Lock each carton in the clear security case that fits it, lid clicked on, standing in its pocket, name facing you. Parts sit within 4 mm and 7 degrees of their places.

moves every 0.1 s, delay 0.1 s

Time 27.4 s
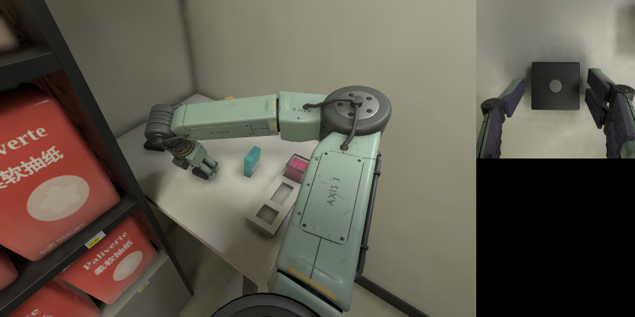C545 R471631366520591535587500452075e545558321 E518545

hold
hold
hold
hold
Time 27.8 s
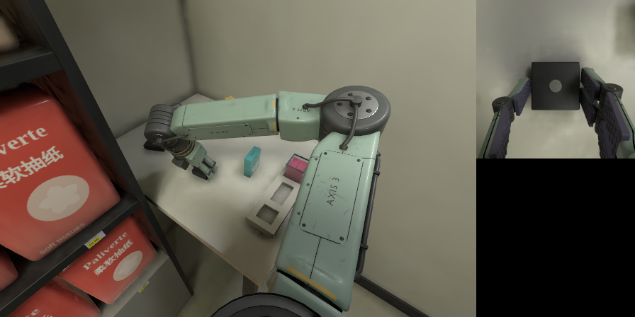C545 R471631366520591535587500451057e545558321 E518545

hold
R500500500500500500494
R502494499
R504484497
R513475492
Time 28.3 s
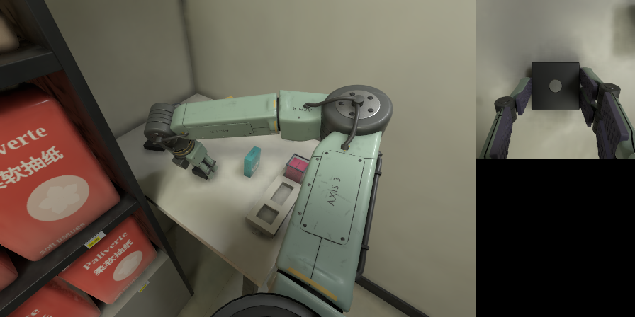C545 R472628365520591535587500451056e546556320 E518545

R526470484e529497481
R537470479500501500500e539506476
R542473478500503500500e539502471
R545475480500504500500
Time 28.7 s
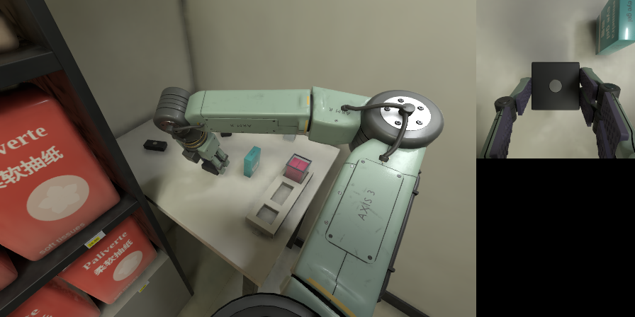C545 R485616358520591536587501450056e560555310 E518545

R549477482499504499500
R551481488499503499500
R554483494499503500500
R555487499500504500500
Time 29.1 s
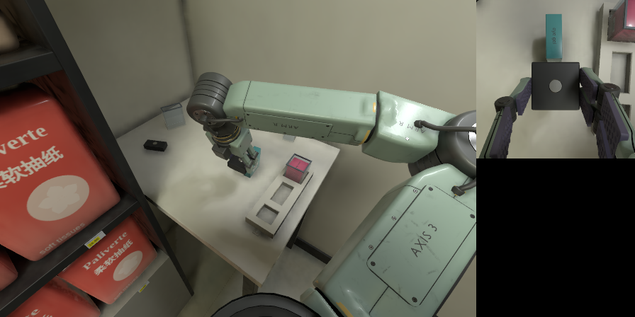C545 R510606352521592534584501445056e575554292 E518545

R555491503500504500500
R555496504500503499500
R553501503500503499500
R544505500500503499500e513505470
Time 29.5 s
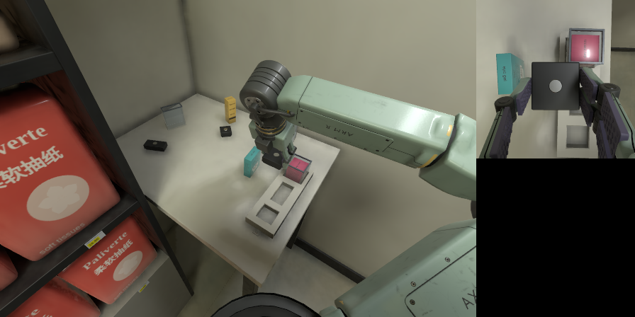C545 R530605353523592533582501442056e585557276 E518545

R532506499e509503477
R518505499e505502486
hold
R501501500
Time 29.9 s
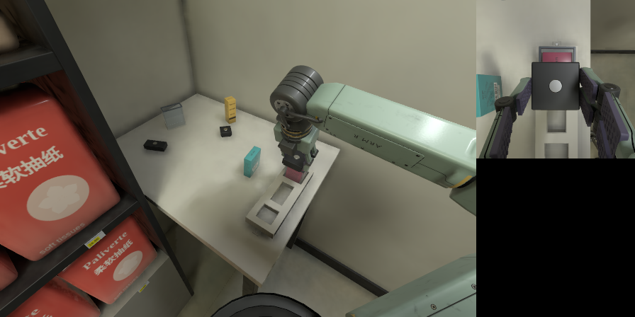C545 R539607353524591533581500441056e587558269 E518545

R500500500
hold
R503500504
R508501510
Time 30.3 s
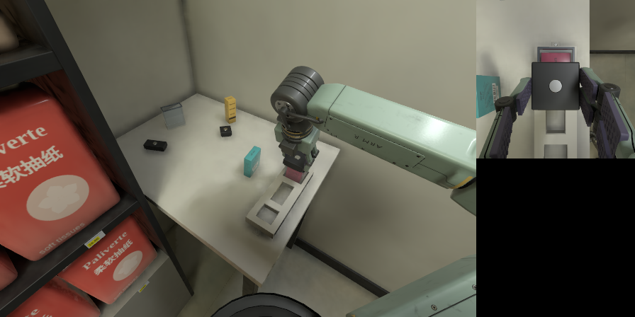C545 R539607353524591533581500441056e587558269 E518545

R511503514
R510506513
R507509509
R504510504
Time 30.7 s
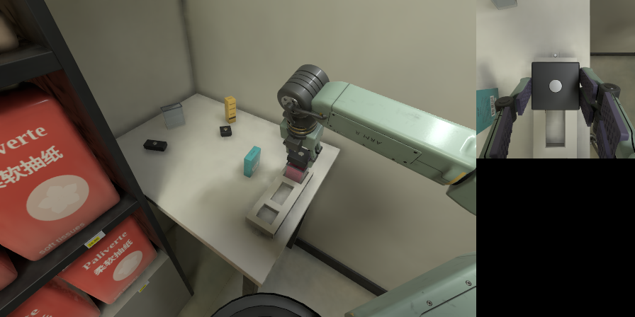C545 R543609359524592532581500441056e588560270 E518545

R501510501
R499510500
R499507500
hold
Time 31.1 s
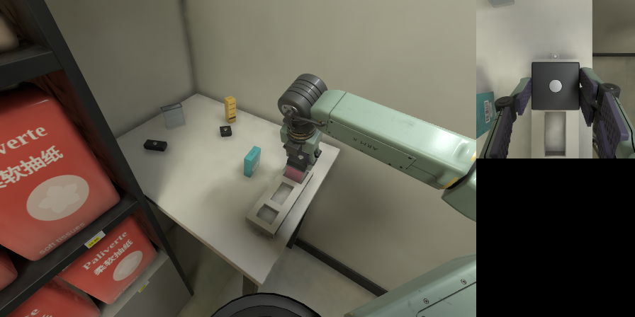C545 R543613359524591533581500441056e588562271 E518545

hold
R500502500500500500510
R500502500500500500509
hold
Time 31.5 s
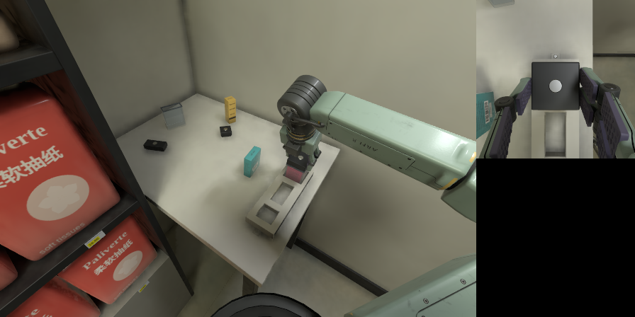C545 R543613359524591533581500441061e588562271 E518545

hold
hold
hold
R501494500
R501482501
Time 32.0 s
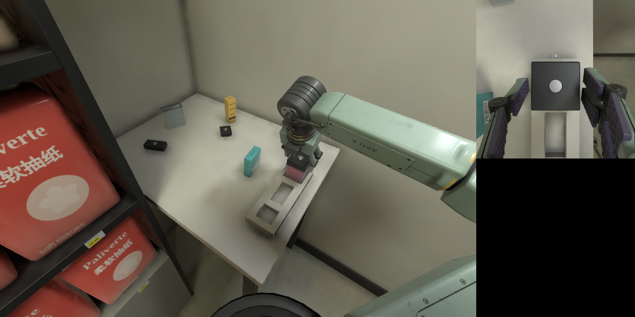C545 R544612359524591533581500441066e588562271 E518545

R502479505
R504488512
R506497514
R503500508
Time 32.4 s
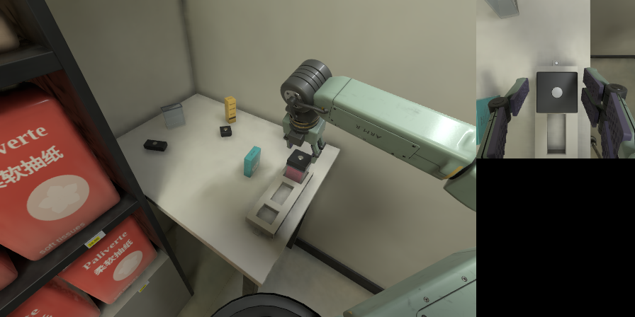C545 R545607363524591533581500441066e587559272 E518545

R501500502500500500500
hold
hold
R500500500500500500460
R500500500500500500460
